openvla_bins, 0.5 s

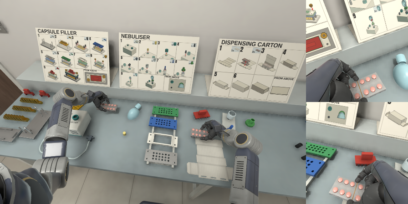R 251 157 735, -47 49 74, 23 -74 63, 25, tips 15 19 124, 16 75 125, 6 45 63, -10 41 57, -22 41 51. L -264 22 823, 40 64 66, -13 75 -65, 26, tips 16 -19 124, 15 -74 125, 6 -44 63, -10 -41 57, -22 -41 51. Base. Camera 1510, 0 -65 -76

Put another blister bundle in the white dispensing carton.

98 177 63 127 120 119 27 128 128 128 128 128 128 128 128 128 128 129 127 128 128 128 187 154 68 128 128 128 27 128 128 128 128 128 128 128 128 128 128 127 127 128 128 128 128 128 128
